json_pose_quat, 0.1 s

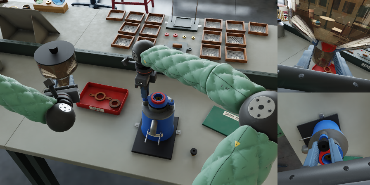R 810 -88 242, 0 0 -100, 100 1 0, 25. L 668 181 371, 86 48 -16, 49 -87 0, 47. Base. Camera 103 -318 1016, 65 24 -72, 31 -95 -4
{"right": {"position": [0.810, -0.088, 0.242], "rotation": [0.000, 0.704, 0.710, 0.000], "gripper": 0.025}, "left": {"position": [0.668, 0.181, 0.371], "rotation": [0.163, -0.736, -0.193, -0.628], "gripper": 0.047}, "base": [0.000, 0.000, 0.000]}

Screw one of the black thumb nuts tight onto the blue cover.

{"right": {"position": [0.810, -0.087, 0.242], "rotation": [0.000, 0.743, 0.669, -0.001], "gripper": 0.000}, "left": {"gripper": 0.037}}
